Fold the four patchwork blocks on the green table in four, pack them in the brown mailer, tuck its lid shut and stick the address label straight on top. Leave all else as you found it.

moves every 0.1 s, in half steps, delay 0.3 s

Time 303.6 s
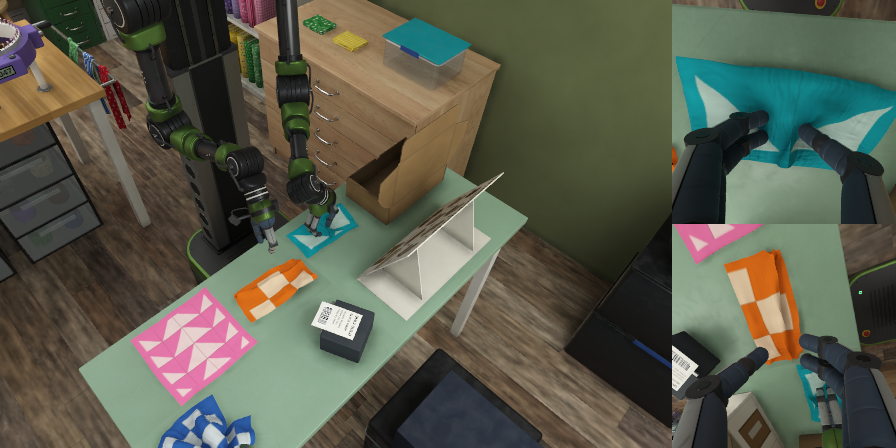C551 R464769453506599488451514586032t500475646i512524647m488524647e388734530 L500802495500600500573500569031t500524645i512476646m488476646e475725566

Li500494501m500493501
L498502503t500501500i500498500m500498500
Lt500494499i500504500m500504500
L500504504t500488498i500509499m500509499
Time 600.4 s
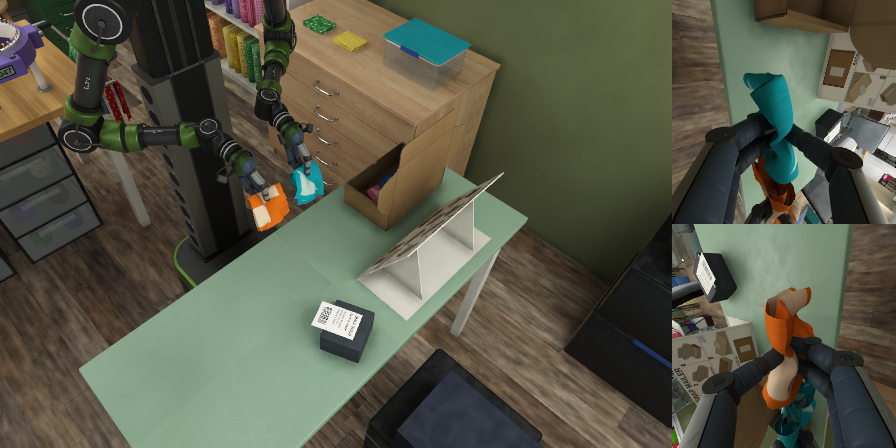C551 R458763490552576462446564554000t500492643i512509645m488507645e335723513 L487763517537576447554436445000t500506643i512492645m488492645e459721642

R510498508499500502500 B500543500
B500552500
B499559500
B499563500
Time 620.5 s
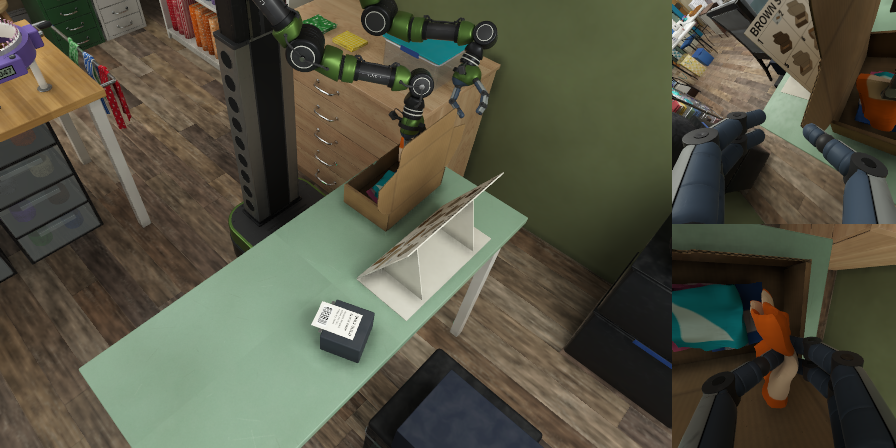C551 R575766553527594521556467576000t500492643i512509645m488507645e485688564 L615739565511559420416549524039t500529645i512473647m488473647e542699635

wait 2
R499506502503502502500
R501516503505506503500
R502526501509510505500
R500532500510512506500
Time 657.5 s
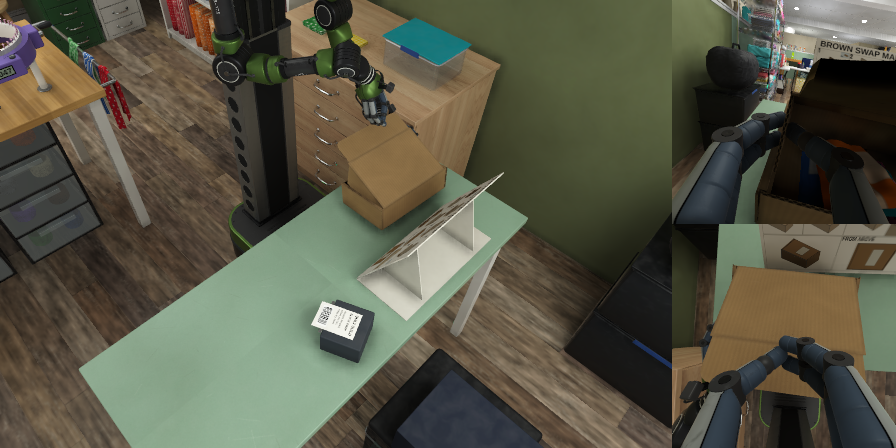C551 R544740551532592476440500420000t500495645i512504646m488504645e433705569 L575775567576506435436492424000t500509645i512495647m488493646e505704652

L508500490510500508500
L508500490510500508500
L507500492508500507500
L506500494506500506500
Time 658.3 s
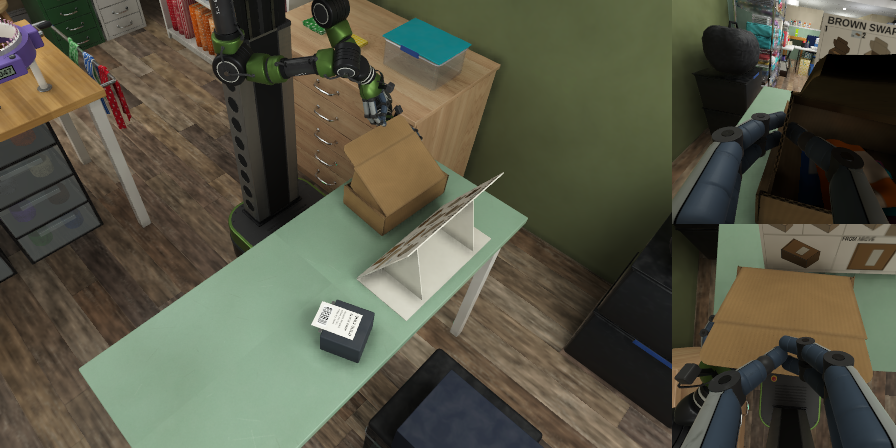C551 R544740551532592476440500420000t500495645i512504646m488504645e433705569 L578776564575520437436494423000t500509645i512495646m488493646e503704654

hold
R495496502496496500500 Lt500492497i500506497m500510495
R491494504493494501500 Lt500497499i500502499m500504498
R486490508488490500500t500501500i500500499m500501501 Lt500501500i500499500m500499500
R482488511486486501500t500497501i500504500m500504501
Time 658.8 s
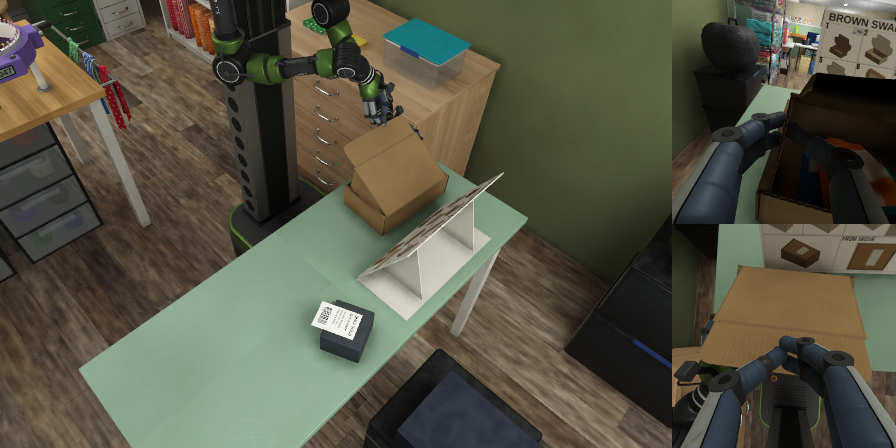C551 R544740551532592476440500420000t500495645i512504646m488504645e433705569 L578776564574522437436494423000t500509645i512495646m488493646e502704654

R480486512484484500500t500494501i500506500m500506501 L497500501t500502500i500498500m500499500
R480484512481482501500 L496498503t500500499i500500499
R480484512481482501500t500495500i500504500m500504500 L493498505t500504500i500496500m500496500
R480486512481482501500t500497500i500503500m500503500 L486494513t500508500i500490500m500491500
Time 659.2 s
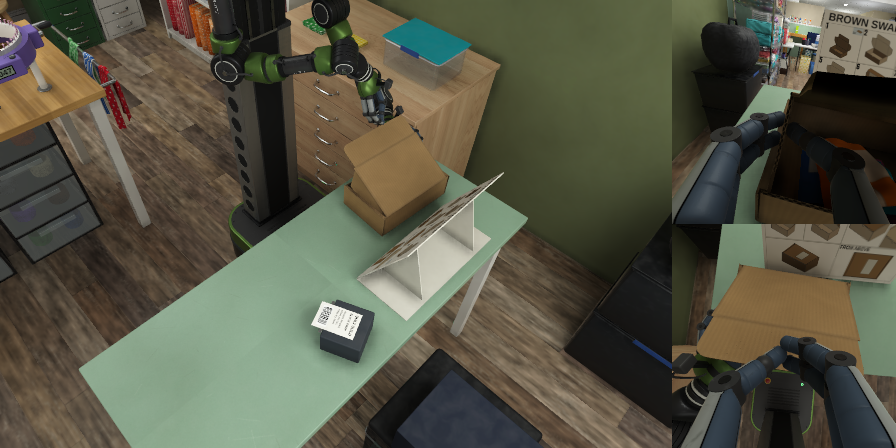C551 R542739552533590472444494417000t500494645i512506646m488506646e431705570 L578776564574522437436494423001t500511645i512493647m488491646e503704654

R480488512481482501500 L468492528t500506500
R482488513481482501500t500498500i500503500m500503500 L452486544t500504500m500495500
R482488513481482501500 L453482552503502504500m500499500
R480490512481482501500t500498500i500502500 L465478551502504508500i500499500
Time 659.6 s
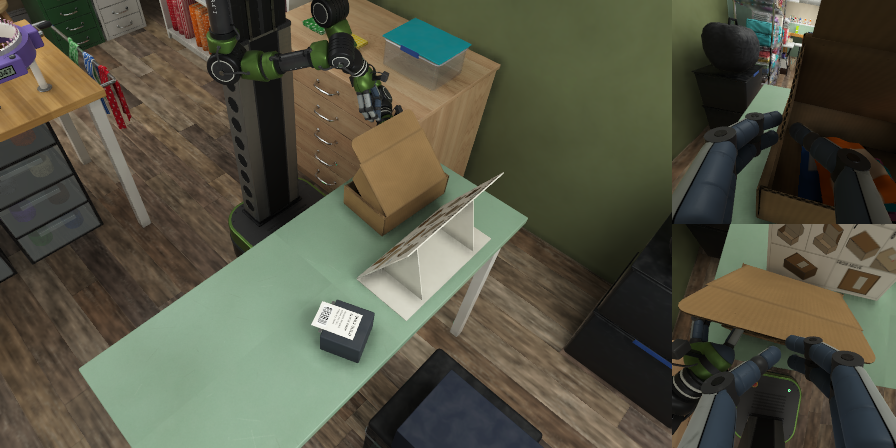C551 R539736553536587466453486413006t500488646i512511646m488511646e428705570 L577776565574522437436494423012t500516645i512488646m488486646e502704655

R482490511481482501500 L491474545505508516500
R483492509481482501500t500498500i500502500m500502500 L513476542505512524500
R486494508481482501500 L534478542509516528500t500497499i500503499m500502499
R484496507480482503500t500498500i500502500m500502500 L544482545510518531500t500499500i500501500m500502500
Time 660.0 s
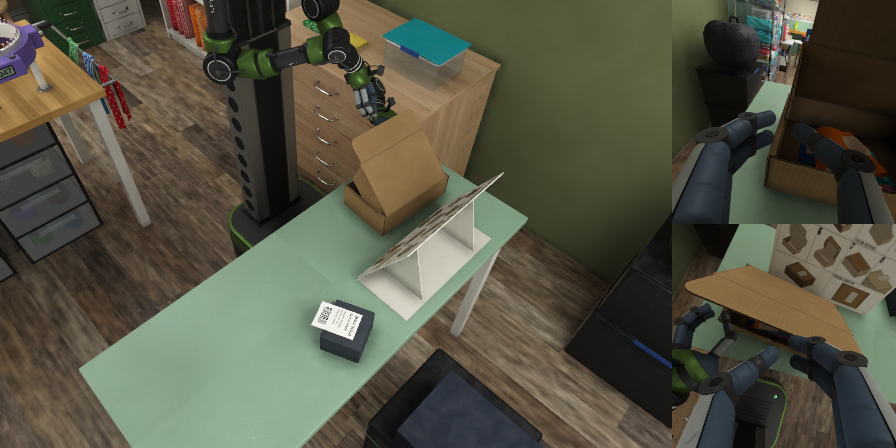C551 R536735555539583461462476411010t500486646i512513646m488513646e425704570 L571773572573524436435493424018t500518645i512483646m488483646e494702661

R484496507480484503500 L547482547512518532500t500497499i500502499m500502499
R486496508481484501500t500498500i500502500m500502500 L548480545512516532500t500500501i500500501m500501501
R486498508481482501500t500499500 L546478537512516532500t500498500i500502500m500501500
R488500509483482502500t500499500i500502500m500502500 L540476527512516532500t500500501i500501501m500501501
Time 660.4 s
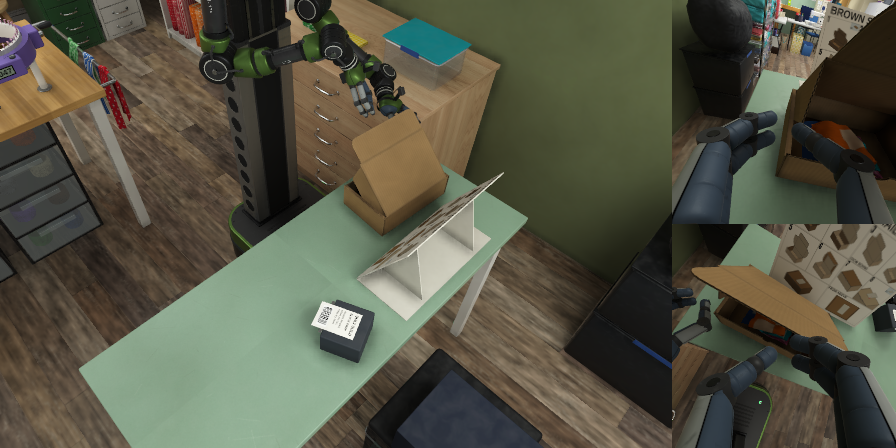C551 R534734556542579456471466411014t500484646i512515646m488515646e422704570 L575770579563537431430486429015t500517645i512484646m488484646e488701657

R486500508481482501500t500499500 L534470510514514533500t500497499i500503499m500502499
R486500508481482501500t500498500 L531464494516514532500t500501500i500499500m500499500
R486502508481482501500i500501500m500501500 L533454477516512532500t500500501i500501500m500501500
R486502508481482501500i500502500m500502500 L538448464516512532500t500501501i500499501m500499501
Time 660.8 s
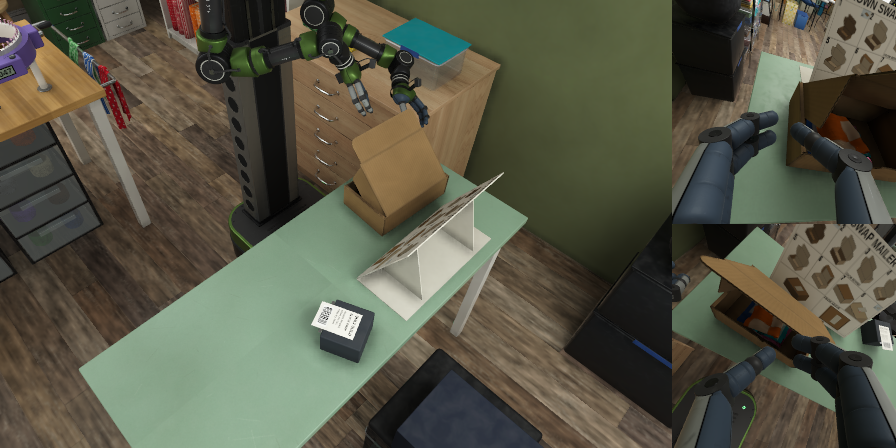C551 R532733557546575453480457412017t500483646i512517646m488517646e419704570 L582767584548551429427478435013t500515645i512486647m488485646e492703651

R487504507481482501500t500499500 L544442454516512532500t500497499i500502499m500502499
R489504508481482501500t500499500 L548440447517512530500t500498500i500501500m500502500
R489504508481484501500t500499500 L548442442517512530500t500496499i500503499m500502499
R488506509481482501500t500498500i500501500m500501500 L548446439517512530500t500499501i500501501m500501501
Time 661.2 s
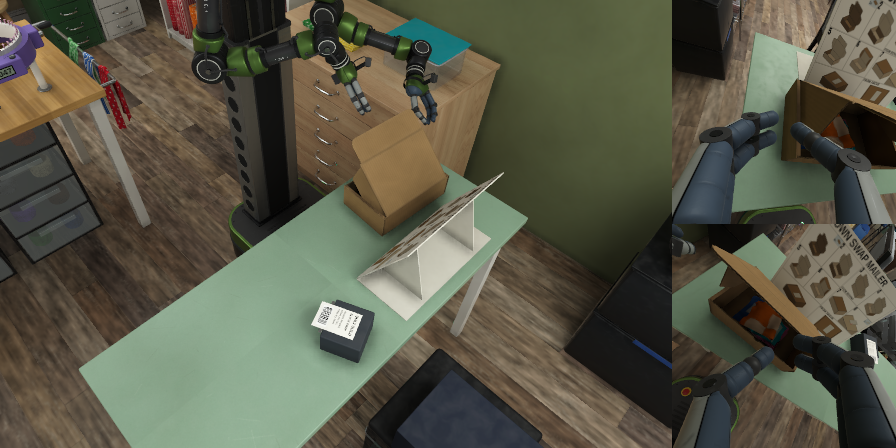C551 R531733558551570450488448415021t500481646i512518646m488518646e416703569 L587760581533565431428471438013t500515646i512486647m488485647e500704649

R486506508481482501500 L542454441516512532500t500497499i500502500m500502500
R487506507481482501500t500498500i500502500m500502500 L537464443517510530500t500501500i500500501m500501500
R487506507481482501500 L528476445516510525500t500501500
R487508507481484501500t500499500i500502500m500502500 L520484444513508518500
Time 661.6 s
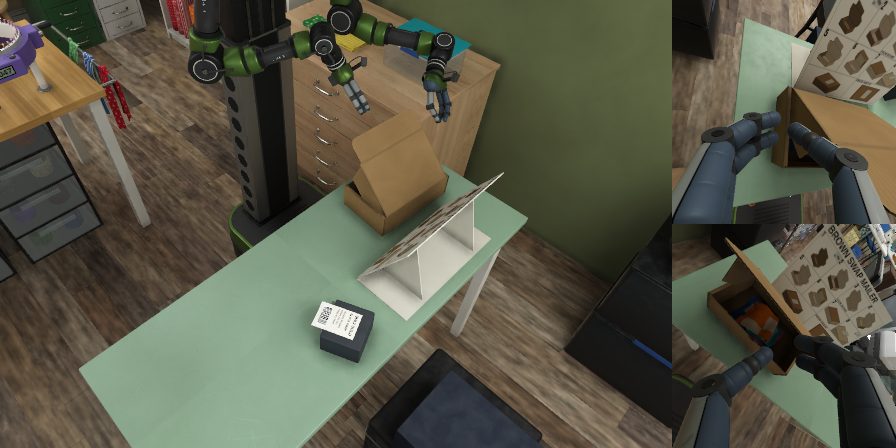C551 R529734559555565448497439421023t500479646i512519646m488519646e414703568 L595752572517575436429464439008t500512645i512488646m488487646e515705646

R489508508481482501500 L513492443510508515500
R490508506481482501500t500499500i500502500m500502500 L506494439509506512500
R491508504482482504500i500501500 L502496435510506510500
R491508504482482504500t500498500i500502500 L497496432510506510500
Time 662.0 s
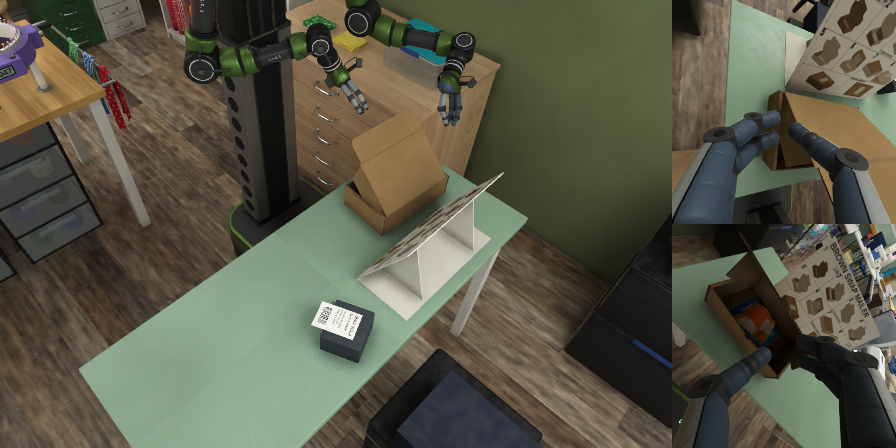C551 R528735560560560447504431427027t500478646i512521646m488521646e410702567 L599748563503582442431460440008t500513645i512488647m488488646e529702639

R491508504481482501500i500501500m500501500 L491498426510506510500
R492510502481482501500t500498500i500502500m500501500 L488498422510506510500
R495510502481482501500i500501500m500501500 L482496417510506508500
R496510500481484501500t500499500i500501500m500502500 L478496412510508508500
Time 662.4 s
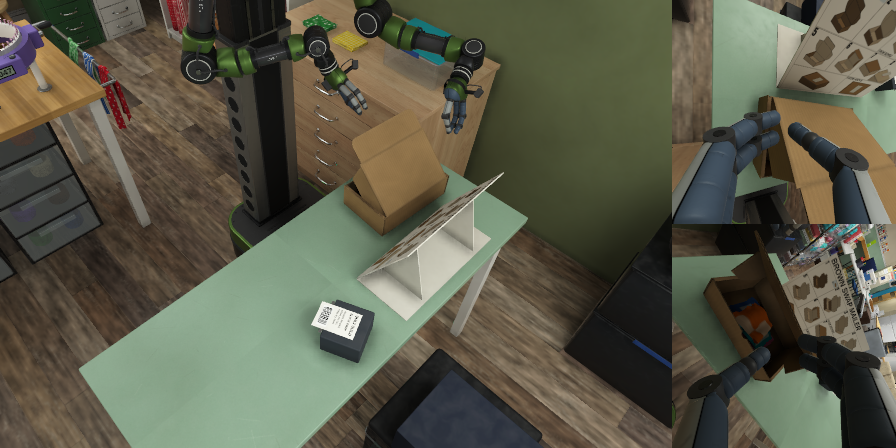C551 R527737561564556447512425436030t500476646i512523647m488523646e408702566 L600748553495585447432459440008t500513645i512488647m488488646e537700633

R496510500481484501500 L473496409510508508500
R497512496481482501500t500499500i500501500 L468498406510506510500
R501514494481482501500 L464498404510506510500
R504516493481482501500t500499500i500501500m500501500 L460498404510506510500
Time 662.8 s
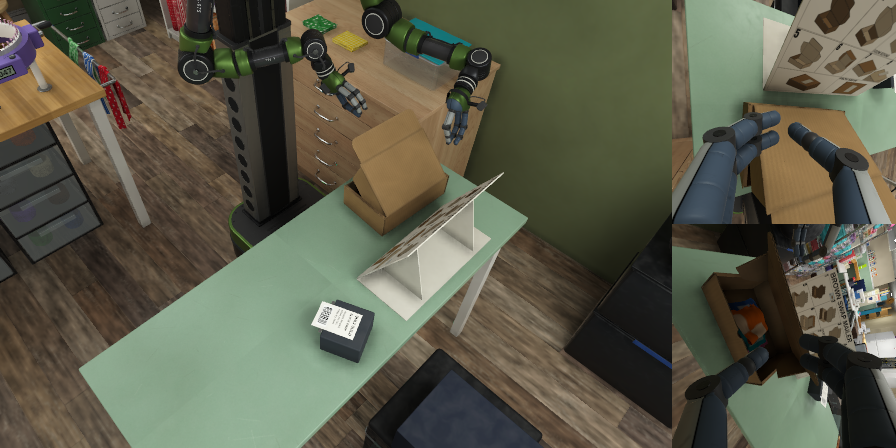C551 R526738561569550448518418445033t500475646i512524647m488524647e406701565 L597748539489587452431459440008t500513645i512488647m488488646e544696625

R505518491483484502500i500501500 L458496408509506509500
R505516491484484500500 L458496415507506508500
R505514491486488501500 L462496428506504506500
R502510492488490500500 L468498443504504505500
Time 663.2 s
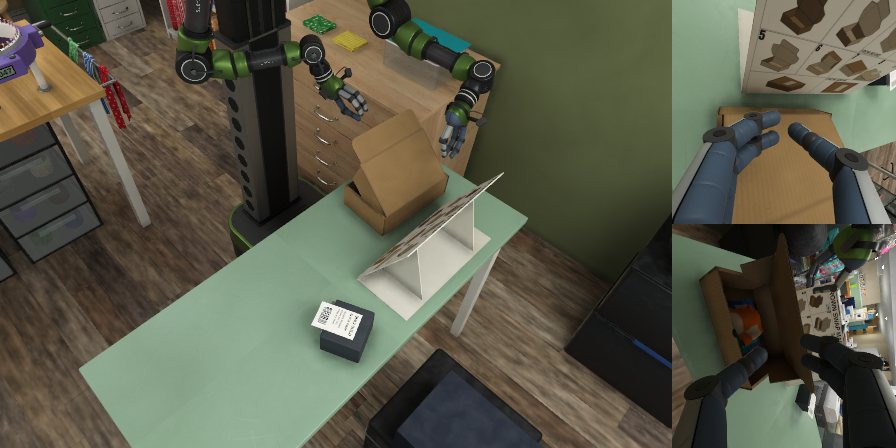C551 R527741560574545450524413456034t500474646i512525647m488525647e405701564 L592748524482589458432458440008t500513645i512488647m488488646e549690615

R502506497 L477498464
L487498482
hold
L498498499500500500500
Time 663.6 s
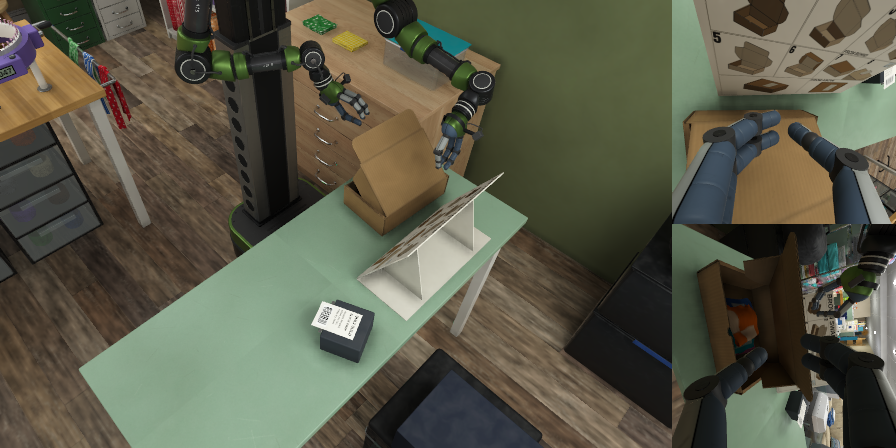C551 R528743558577542452527410464035t500474646i512525647m488526647e405701565 L586748513478590462432458440008t500513645i512488647m488488646e552684605

L499498502
hold
R497500501
hold
L500498504
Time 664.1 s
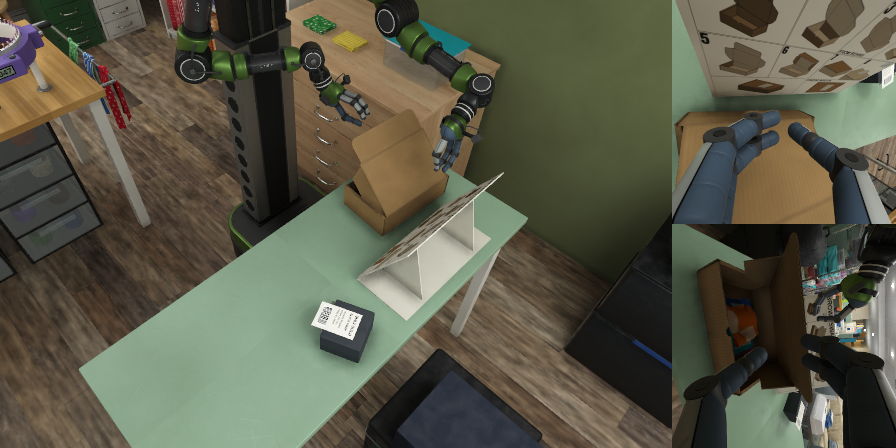C551 R528743558577542452527410465035t500474646i512525647m488526647e405701565 L586748511478590462432458441008t500513645i512488647m488488646e552683603

hold
hold
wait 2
R499498502
L497504501
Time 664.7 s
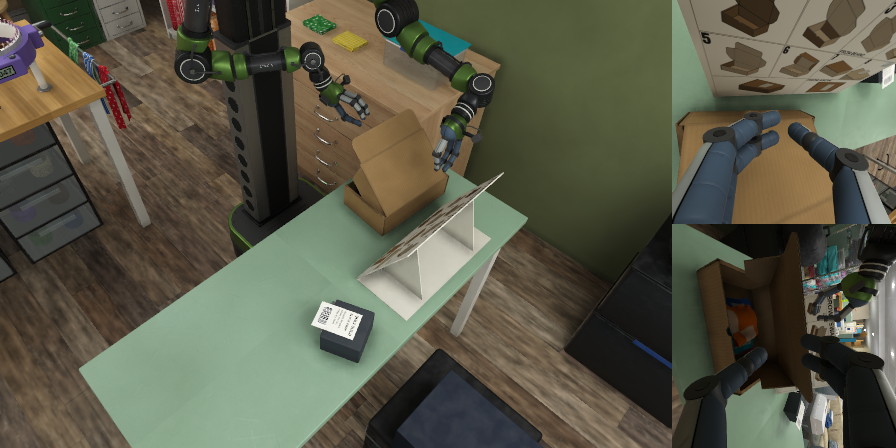C551 R528743558577542452527410465035t500474646i512525647m488526647e404701565 L586748511478590462432458441008t500513645i512488647m488488646e552683603

Re502512501 L497510501e502508497
Re501520503 L497516501e501518498
R499498502e501530503 L499524502e501528498
Re502536501 L499530502e501534498
Re502540501 L499536502e501538498
Re503546502 L499542502e501544498
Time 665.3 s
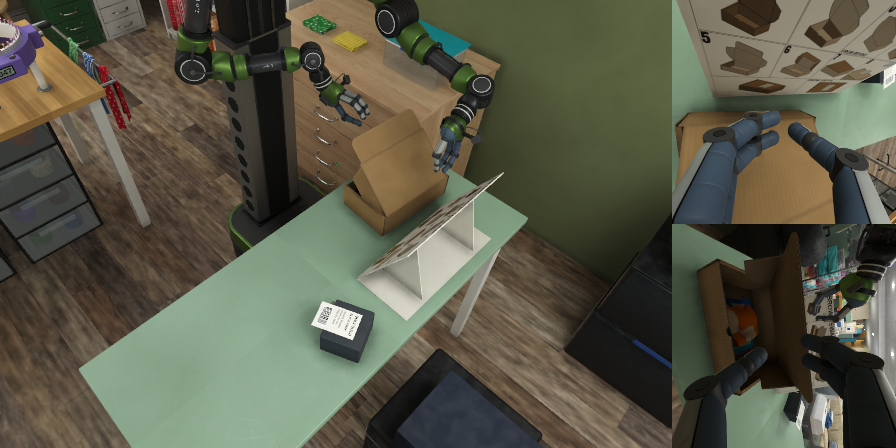C551 R528743558577542452527410465035t500474646i512525647m488526647e404702565 L586749511478590462432458441008t500513645i512488647m488488646e552684603

Re503550502 L499546502e501548498
Re505556503 L499552502e501552498
R499496502e508558502 L499554502e501554498
Re510560503 L497556501e501554498
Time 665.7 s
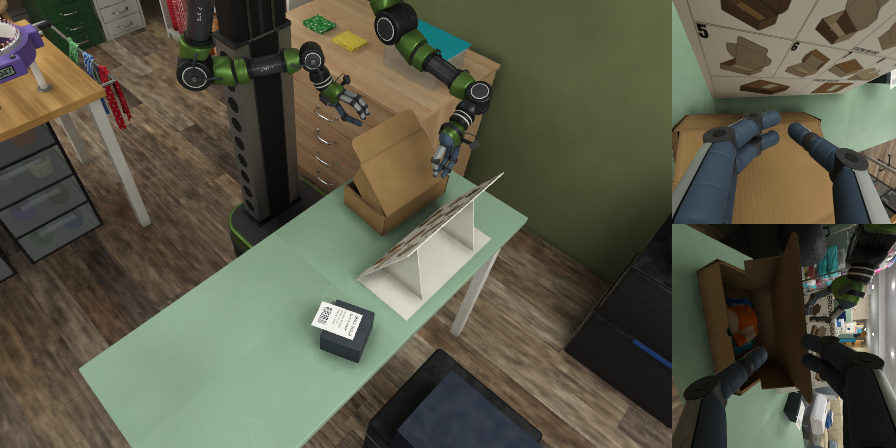C551 R528743558577542452527410465035t500474646i512525647m488526647e405708565 L586755511478590462432458440008t500513645i512488647m488488646e552690603

Re511560504 L497556501e502554497
Re512560502 L497558501e502554497
Re514560503 L499556502e501554498
Re516560504 L499554502e501554498
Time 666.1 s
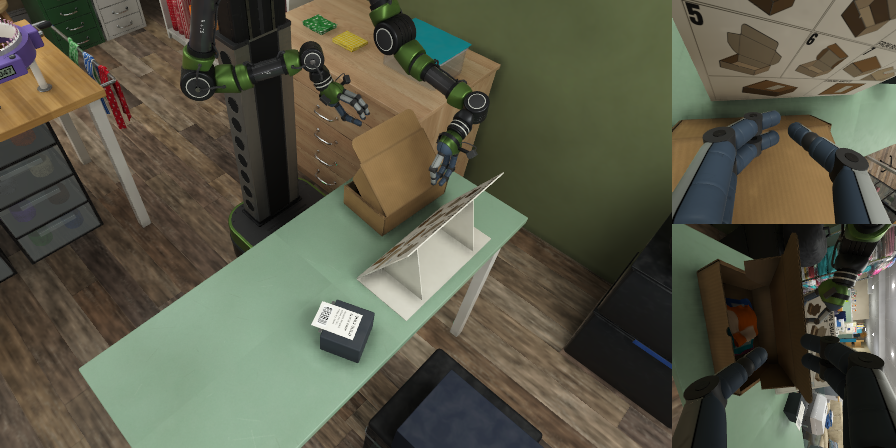C551 R528743558577542452527410465035t500474646i512525647m488526647e405717565 L586764511478590462432458440008t500513645i512488647m488488646e552698603

R497500501e519560504 L498550503e500556500
Re519558504 L498546503e500552500
R499500502e519552504 L498542503e501546498
Re517544503 L499536502e501536498
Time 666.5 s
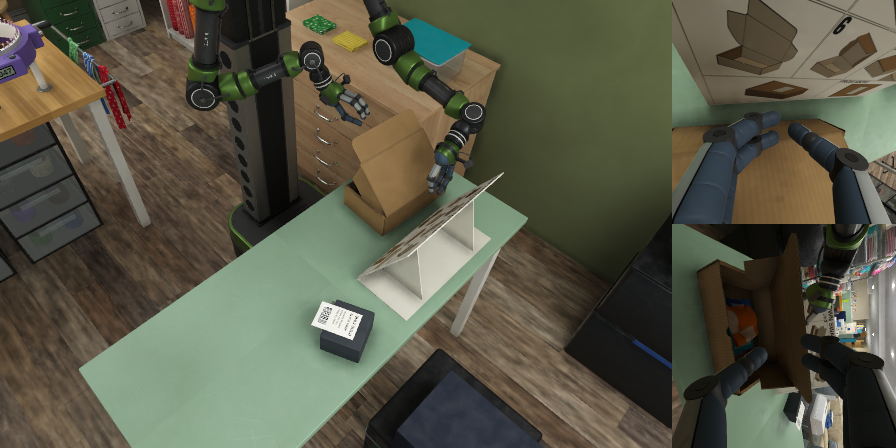C551 R528743558577542452527410465035t500474646i512525647m488526647e407726565 L586773511478590462432458441008t500513645i512488647m488488646e553707603

Re514534503 L497530501e502528497
R499500502 L497522501e502522497
L497514501e502514497
hold
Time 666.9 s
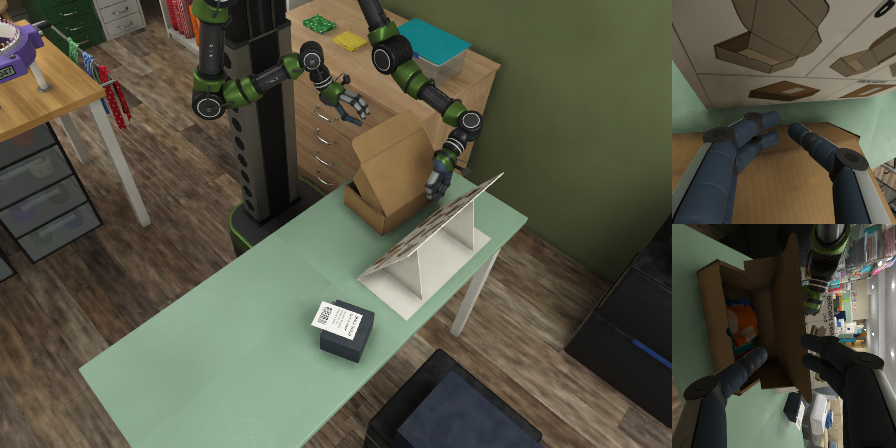C551 R528743558577542452527410465035t500474646i512525647m488526647e410735566 L586780511478590462432458440008t500513645i512488647m488488646e552715603

hold
L499500502
hold
hold
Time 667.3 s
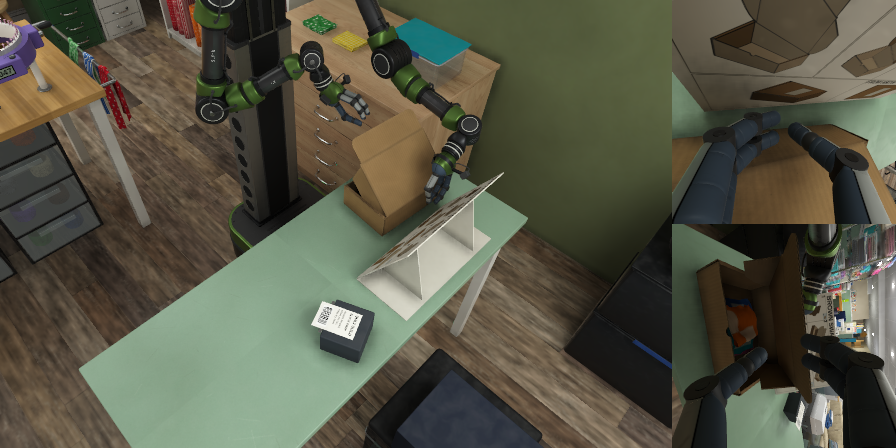C551 R528743558577542452527410465035t500474646i512525647m488526647e412738566 L586783511478590462432458441008t500513645i512488647m488488646e552718603

R503490495502500501500 L499502502
R507480488503500502500 L497506501
R513468480507500504500 L496510503
R521464475509500505500m500499500 L494514503
R526468473510502506500 L494516503
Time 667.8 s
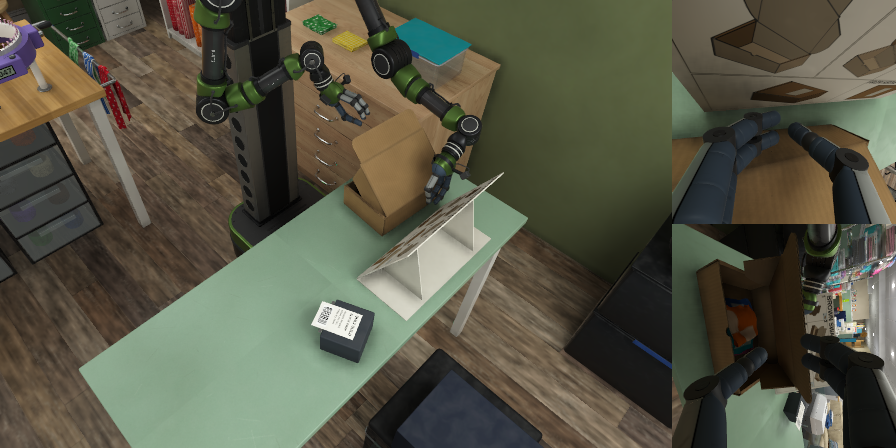C551 R528742558577542452527410465035t500474646i512525647m488526647e412738566 L586784511478590462432458441008t500513645i512488647m488488646e552718603

R528478474512502507500t500501500 L494516503
R530492475511500509500t500505498i500497499m500497499 L494516503
R532506476510500508500t500504500i500497500m500497500 L494516503
R534520480509498509500t500504499i500497500 L494514503
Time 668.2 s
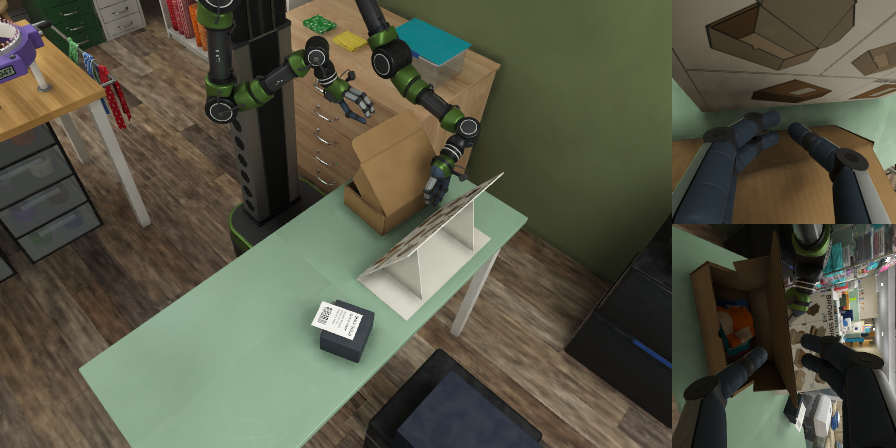C551 R532737554576547454530413461035t500474646i512525647m488525647e419739569 L585786511478590462432458440008t500513645i512488647m488488646e552718603

R536530481507498508500t500507498i500494499m500494499 L496510503
R536532481507498508500t500501500i500499500m500499500
R533532482505498507500t500504499i500497499m500497499
R527526485503498506500t500500502i500498501m500498501
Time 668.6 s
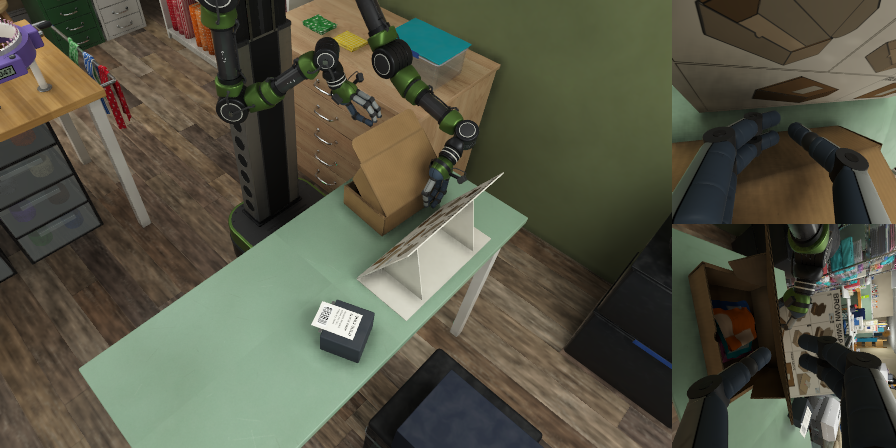C551 R537739550574553457534417456028t500478645i512523646m488522646e428740570 L585789512478590462432458441008t500513645i512488647m488488646e553718603

R519520490504500505500t500502500i500498500m500498500
R510510494t500508497i500493498m500493498
R504504497502500501500t500502500i500499500m500499500
Rt500505499i500496499m500496499
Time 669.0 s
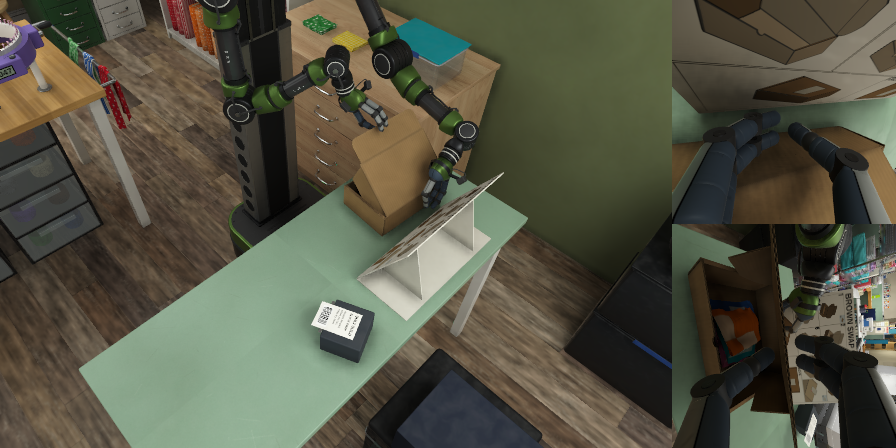C551 R542744548572557460538420454021t500481645i512519646m488519646e434740569 L585790512478590462432458441008t500513645i512488647m488488646e553718603

Rt500497502i500502501m500502501
Rt500504499i500496499m500496499
Rt500502501i500498501m500498501
Rt500502501i500497501
Rt500502501i500498501m500498501
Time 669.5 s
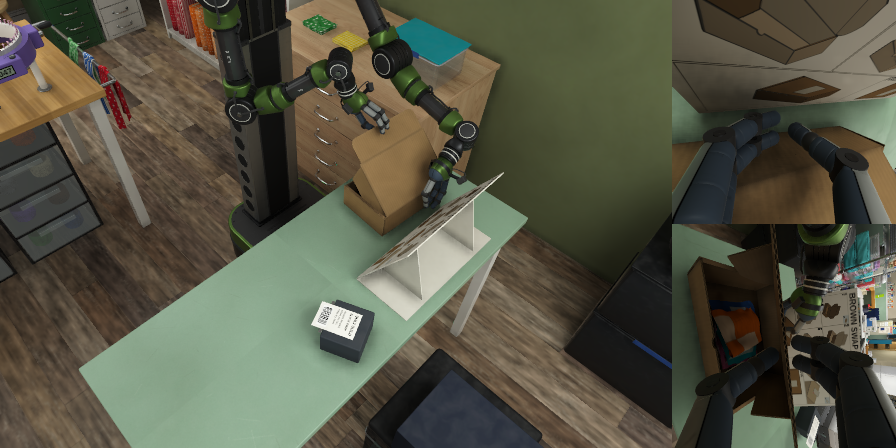C551 R544745547571558460538420453014t500485644i512516646m488516646e435740569 L585789512478590462432458441008t500513645i512488647m488488646e553718603

Rt500503501i500496501m500496501
Rt500504500i500495500m500496500
Rt500504500i500495500m500495500
Rt500505500i500494500m500494500
Rt500501499i500498499m500499499
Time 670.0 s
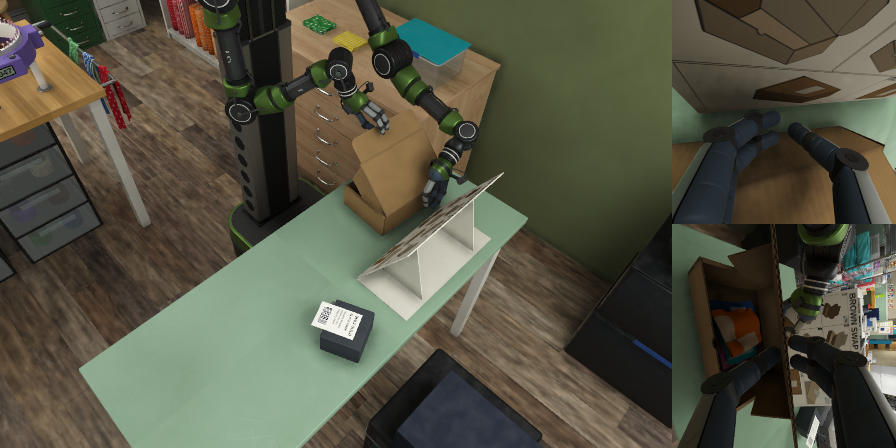C551 R544745547571558460539420453007t500489645i512513647m488512647e435740569 L585789512478590462432458441008t500513645i512488647m488488646e553718603

Rt500506497i500494497m500494497
Rt500513493i500490495m500490495
Rt500516492i500487494m500488494
Rt500515492
Rm500488494
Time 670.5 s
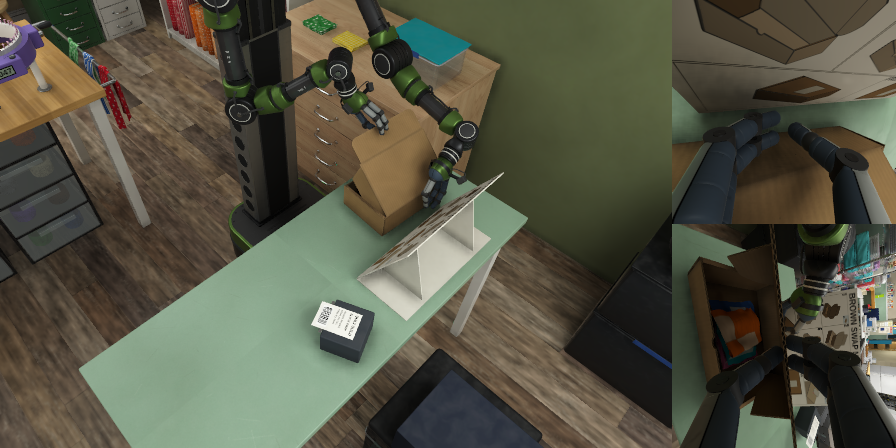C551 R544745547571558460538420453000t500492645i512509647m488509647e435740569 L585789512478590462432458441008t500513645i512488647m488488646e553718603

Rm500488495
Ri500487494
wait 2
L496498503
hold
L495498504
L495498504
L494498506
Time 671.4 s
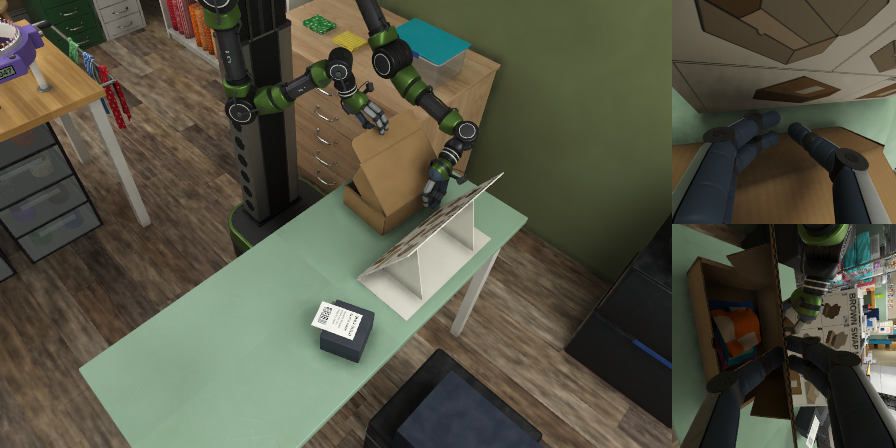C551 R544745547571558460538420453000t500494644i512508646m488508646e435740569 L585789512478590462432458441008t500513645i512488647m488488646e553718603

hold
L495498504
L495498504
L495498504
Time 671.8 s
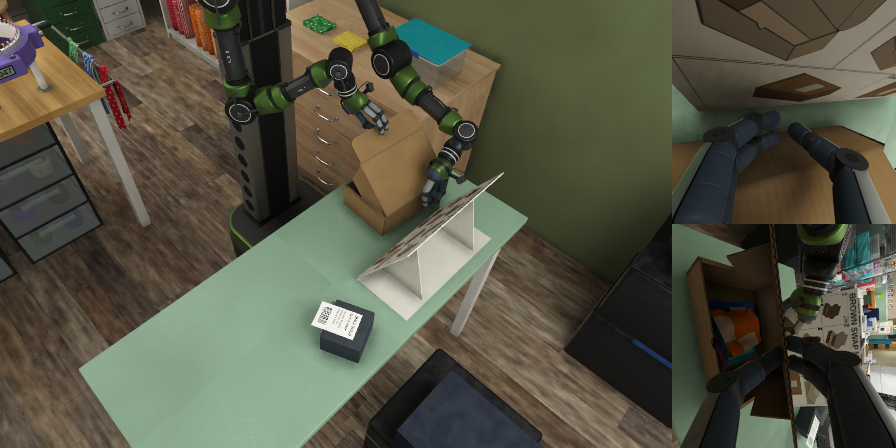C551 R544745547571558460538420453000t500494644i512508646m488508646e435740569 L584790512478590462432458440008t500513645i512488647m488488646e552719603

L494498506
hold
L494498506
hold
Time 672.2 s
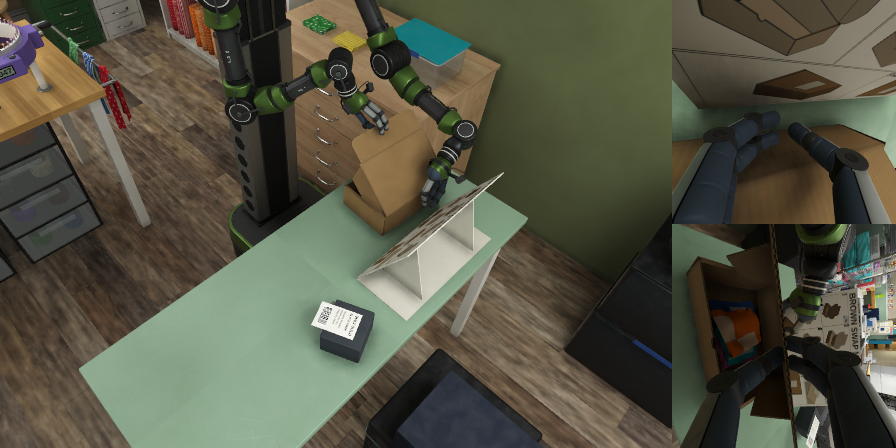C551 R544745547571558460538420453000t500494644i512508646m488508646e435740569 L584790513478590462432458440008t500513645i512488647m488488646e551719604

L494498506
L494498506
L493498505m500499500
L493498505m500499501
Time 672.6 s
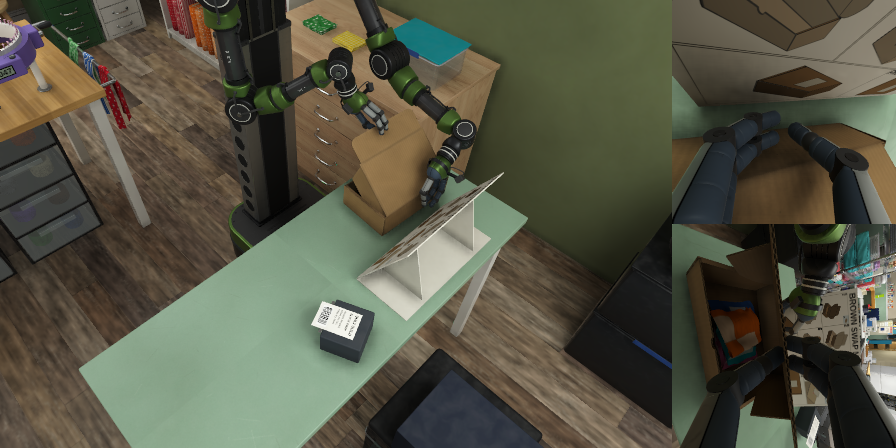C551 R544745547571558460538420453000t500494644i512508646m488508646e435740569 L583789513478590462432458441008t500513645i512488647m488488646e551720605

hold
L499498502m500500501
R499500502 L500498500m500501500
Lm500502500
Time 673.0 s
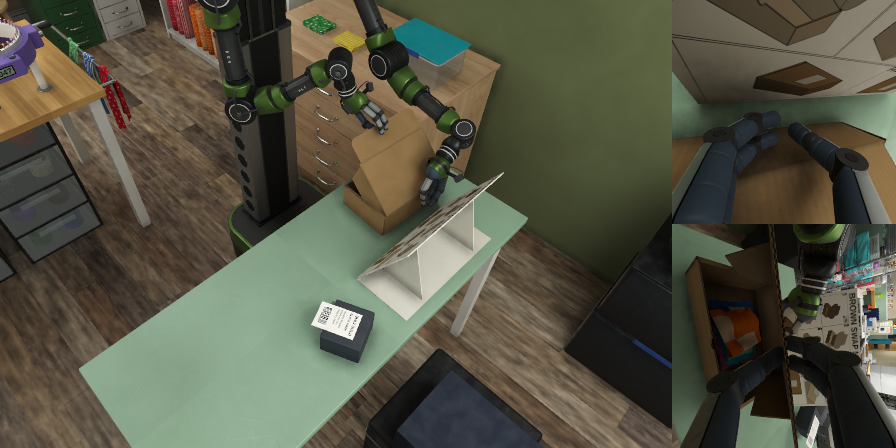C551 R543745547571558460538420453000t500494644i512508646m488508646e435740569 L583789514477590462431458441008t500513645i512488647m488487646e550721605

hold
hold
Lm500501499
Lm500501499
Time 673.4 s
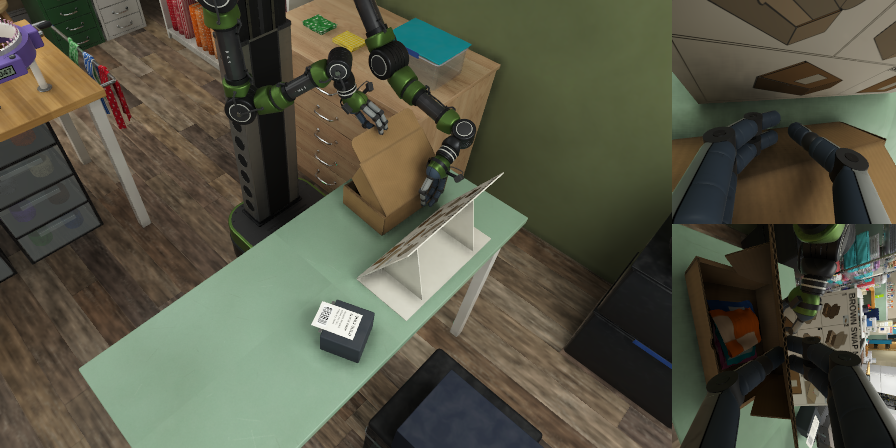C551 R543745547571558460538420453000t500494644i512508646m488508646e435740569 L583789514477590462431458441008t500513645i512488647m488488647e550721605

R496500503497500496500
R494502503495500493500
R494504503491500488500
R494504503485502485500 L497498501
R494504506483502481500
R494504506482502479500
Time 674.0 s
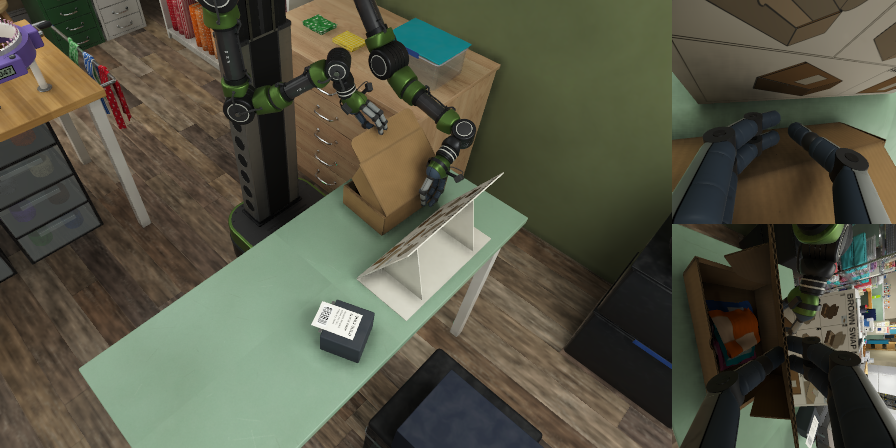C551 R543745547572556460537419454000t500494644i512508646m488508646e434740569 L583789514477590462432458441008t500513645i512488647m488489646e550721605

R494506506481502476500 Lm500499500
R495506504481504476500t500513494m500487494
R494508506480504478500
R494508506480502478500
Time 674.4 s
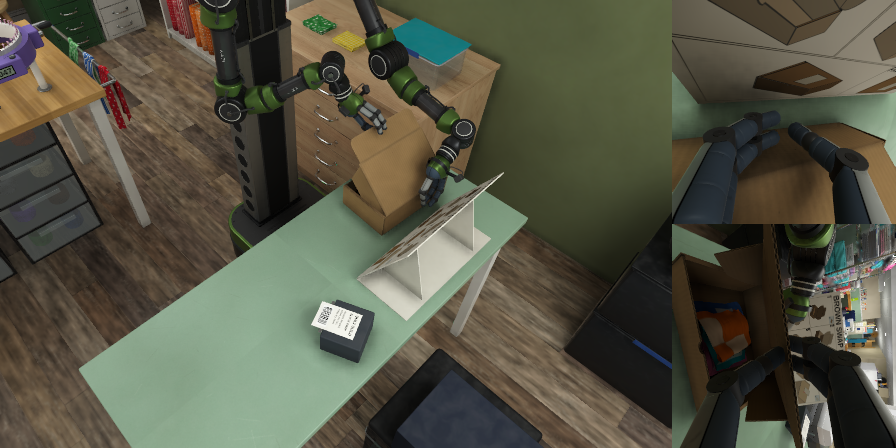C551 R543746548577545454528412461000t500494644i512509646m488509646e427740570 L583789514478590462432458441008t500513645i512488647m488489646e550721605

R494510506480502478500
R495510504480502478500
R495510504479502479500
R495510504481500480500
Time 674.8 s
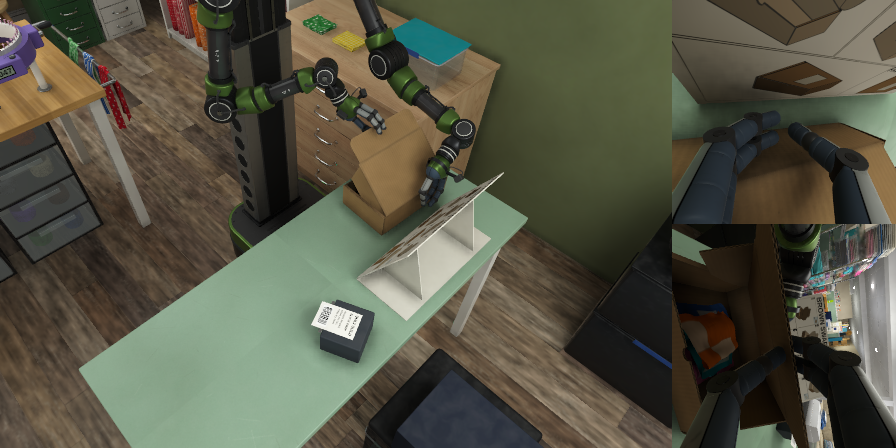C551 R542747548581530449516406470000t500494644i512509647m488509646e419739569 L583789514478590462432458441008t500513645i512488647m488488646e550721605

R495512504481500480500t500512494i500485493
R495512504482500483500
R494514506483500486500
R494514506484500487500
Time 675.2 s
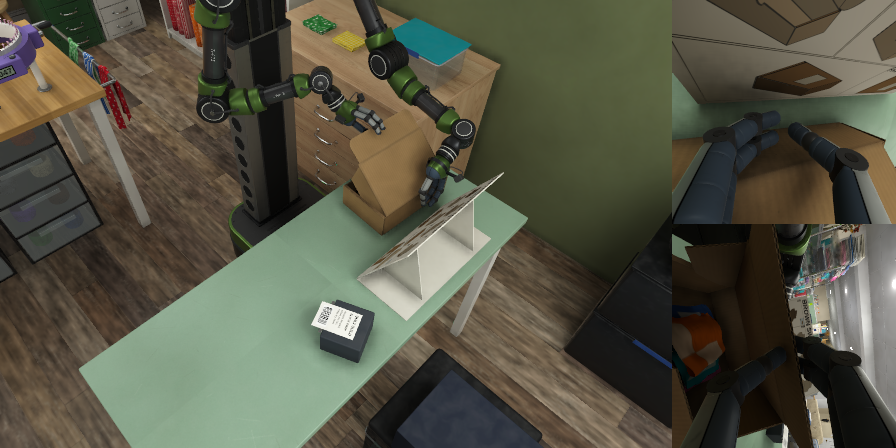C551 R542748549583515446505402480000t500495644i512510647m488509647e413738568 L583789514478590462432458441008t500513645i512488647m488488646e550721605

R495514504484500489500
R495514504484500489500
R496514503485498489500t500510495i500483491m500486493
R496514503487498490500
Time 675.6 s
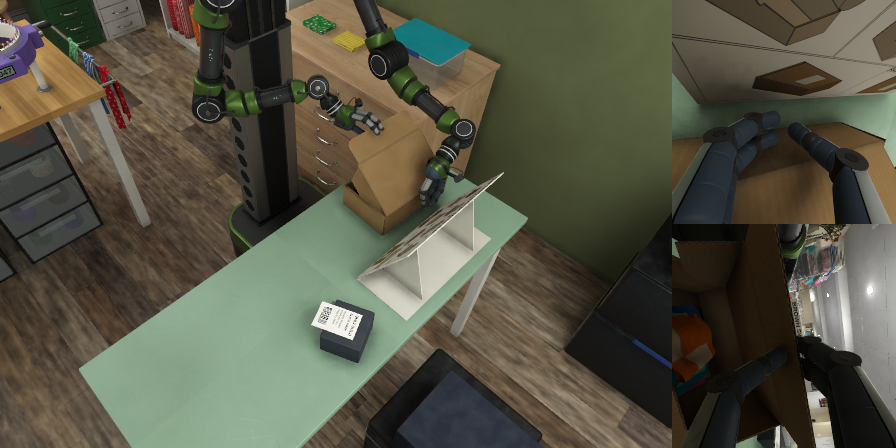C551 R541750549583503445497401489000t500495643i512510647m488509647e409738566 L583789514478590462432458441008t500513645i512488647m488488646e550721605

hold
R499506502495500497500
hold
hold
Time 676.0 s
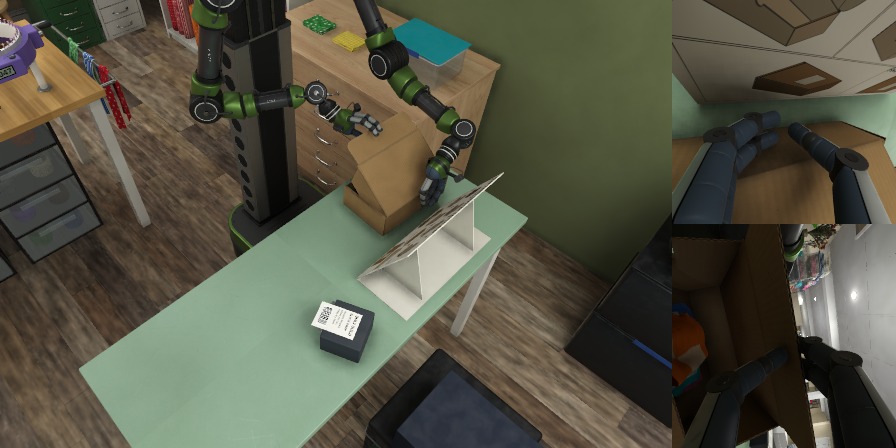C551 R540752550584494446491400497000t500495643i512511647m488509647e407737565 L583789514478590462431458441008t500513645i512488647m488487646e550721605

Lm500501500
hold
R503500499497500501500t500509496i500482491m500485493
R504500497
R505502496496500503500
R506502494496498503500
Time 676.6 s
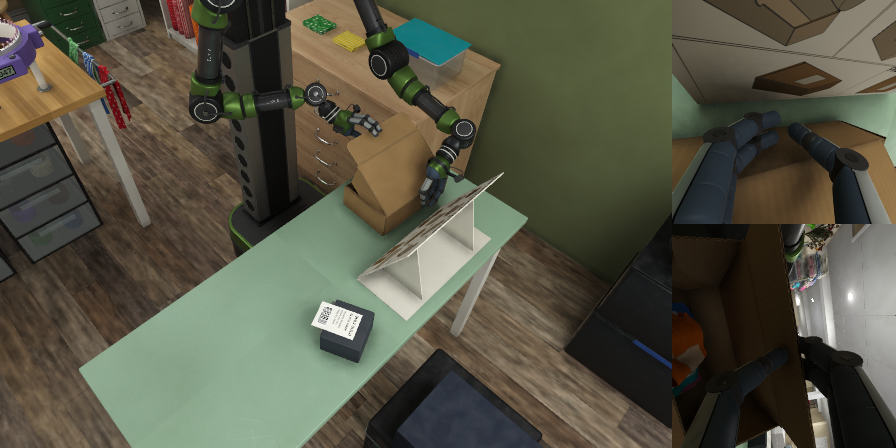C551 R540752550584493446490400498000t500495643i512511647m488509647e407737565 L583789514477590462431458441008t500513645i512488647m488488647e551720605

R506504494496498503500
R506504494496498503500
R508504493495500504500
R508506493495500504500t500508498i500480491 Lm500502500
